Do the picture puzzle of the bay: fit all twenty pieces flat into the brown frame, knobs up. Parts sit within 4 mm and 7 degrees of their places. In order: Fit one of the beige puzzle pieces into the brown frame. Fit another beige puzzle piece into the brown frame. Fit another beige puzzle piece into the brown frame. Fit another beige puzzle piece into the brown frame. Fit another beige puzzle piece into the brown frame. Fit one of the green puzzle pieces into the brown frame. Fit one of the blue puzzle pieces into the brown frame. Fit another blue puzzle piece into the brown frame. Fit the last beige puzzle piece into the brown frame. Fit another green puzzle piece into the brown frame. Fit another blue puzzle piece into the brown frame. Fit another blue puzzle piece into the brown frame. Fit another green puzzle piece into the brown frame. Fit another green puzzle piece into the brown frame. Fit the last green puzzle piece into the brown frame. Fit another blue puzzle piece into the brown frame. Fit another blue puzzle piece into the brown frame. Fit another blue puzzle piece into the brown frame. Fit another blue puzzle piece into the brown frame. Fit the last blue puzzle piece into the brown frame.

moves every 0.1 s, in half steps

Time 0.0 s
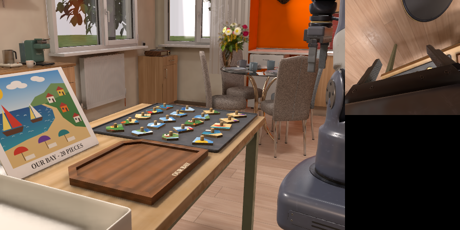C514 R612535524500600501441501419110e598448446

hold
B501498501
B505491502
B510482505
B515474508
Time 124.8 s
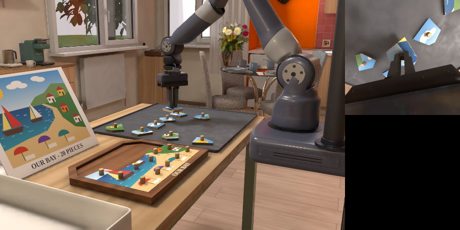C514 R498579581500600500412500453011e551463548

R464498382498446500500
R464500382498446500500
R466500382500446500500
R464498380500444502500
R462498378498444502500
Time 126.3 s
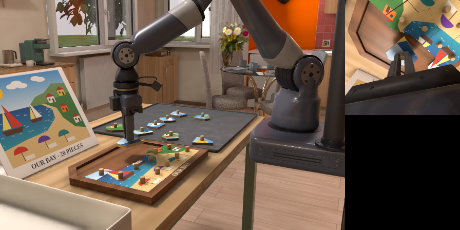C514 R467579481501600500549500413011e534473501

R474516413500458502500
R483528439500470502500
R492532470
R498528494498496500500
R500514502
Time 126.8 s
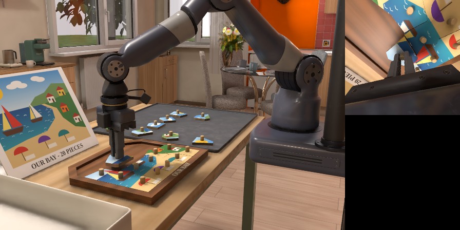C514 R463586467501600500569500427011e529481493

R502502502
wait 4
R502498502
R504498504
hold
hold
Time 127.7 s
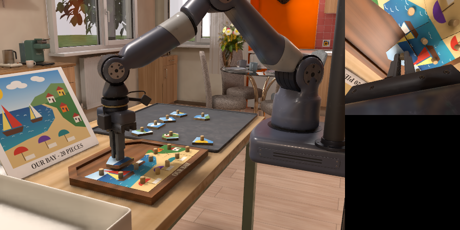C514 R463586467501600500568500427011e529481493

hold
R500500500502500502500
R500502500
R502506500502500502500
R502508500
R502508500
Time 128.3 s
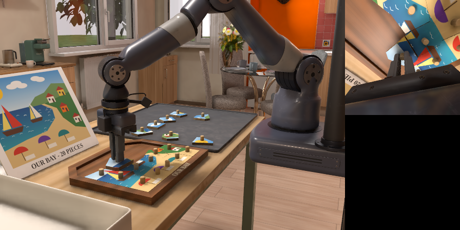C514 R463588467499600501568501427011e528482492

R504508500
R504506500
R502504498
R502502498
hold
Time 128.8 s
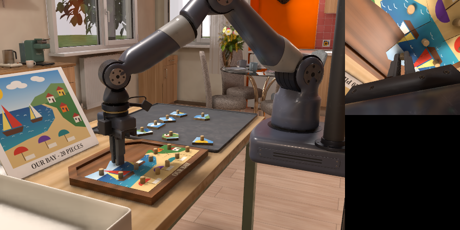C514 R463590467499600501568502427011e528483492

hold
R502498502500500500519
hold
hold
hold
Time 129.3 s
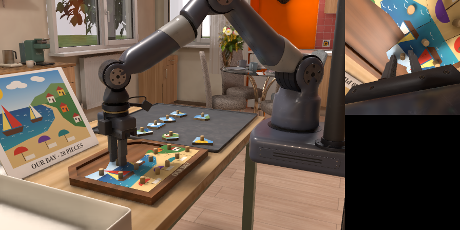C514 R463590467499600501568501427030e528483492

hold
hold
R502484500
R504470506
R506462532
R509462565
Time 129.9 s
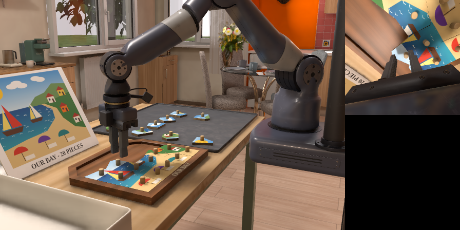C514 R463584472499600501569502427030e530479494

R511474597
R514490615498498500500
R516498625
R516498623500498498500
R514498621
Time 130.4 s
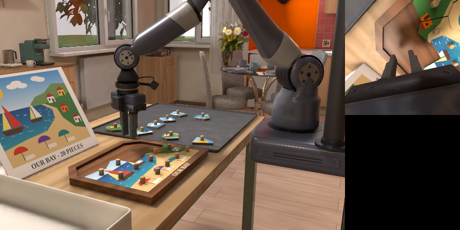C514 R467582504500600500570500428030e533471510

R516498623500498500500
R516498623
R516498623
R514500619500498500500
R514502611
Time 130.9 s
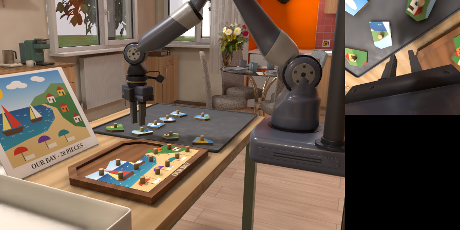C514 R470582537500600499571500429030e535469526

R513508595
R510516573
R506522542
R503522516
R502512504502498500500
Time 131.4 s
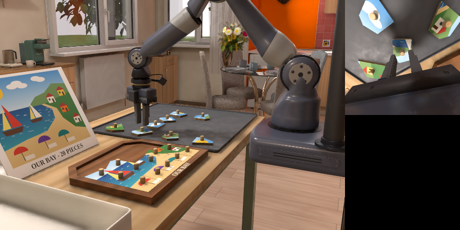C514 R472586550500600500571500429030e534472535

hold
R502498498500500500500
hold
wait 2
R502506502
R500512502
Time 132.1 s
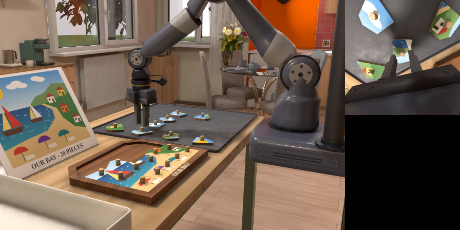C514 R472587550500600500571500430030e533473535

R500516502
R502518500
R502514500
R502508500
hold
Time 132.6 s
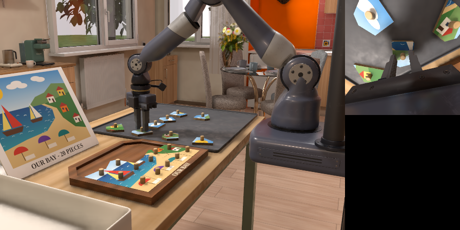C514 R472592551500600500571500430030e531475535

hold
R502498500500500500470
hold
hold
hold
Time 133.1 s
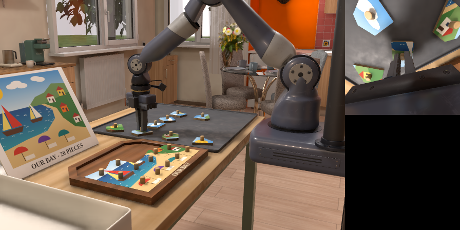C514 R472592551500600500571500430012e531475535

hold
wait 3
R502482500
R502464496500502500500
R501446474500510500500
R499440446500520500500
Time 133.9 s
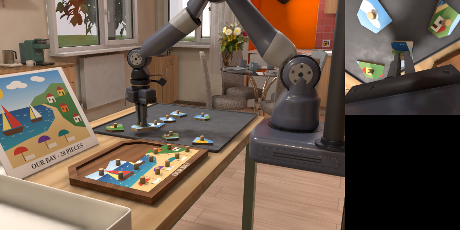C514 R472585548500600500569500428011e534472533

R496454412500532500500
R496476384500544500500
R495492372500548500500
R497498372500548500500
R497500372500548500500
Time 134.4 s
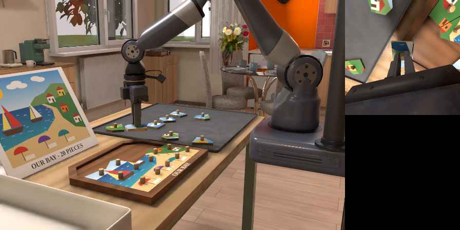C514 R470579517500600501535501406011e537468518

R494498374498548500500
R494500374498548500500
R496504380500546502500
R497516404500538502500
R497528432498528500500
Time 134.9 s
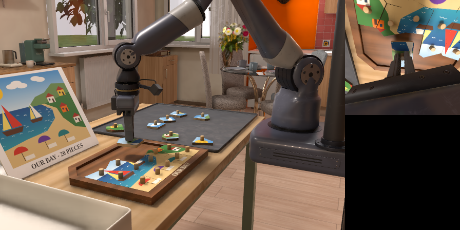C514 R468581485500600501494501400011e534472502

R500532466498514500500
R501528490
R502516502
hold
hold
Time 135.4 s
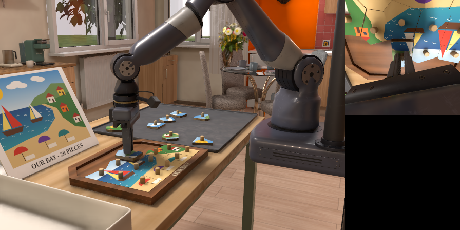C514 R468587480500600500488500401011e532475499

hold
R502500500498500500500
R502502500498500502500
R502506502498500502500
R502506502
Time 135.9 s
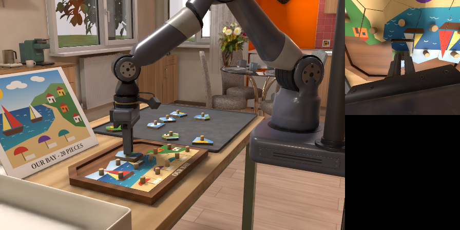C514 R468588480499600499488499401011e531475500

R504508500
R504508498
R506506498
R506504498
R504502498
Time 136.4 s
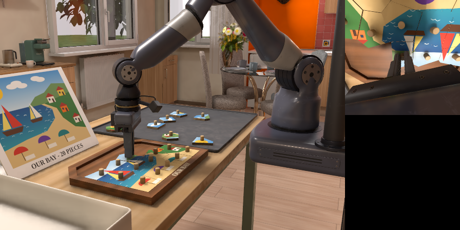C514 R469590480499600499488499401011e531476499

hold
hold
R502498502500500500519
hold
hold
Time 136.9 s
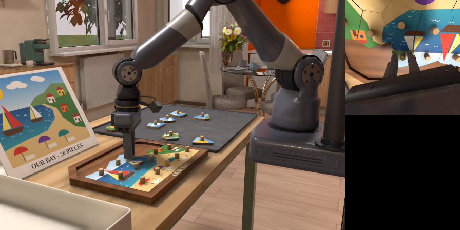C514 R469590480500600499488499401029e531476499

hold
hold
hold
R502486500
R504472504
R515462525500496500500
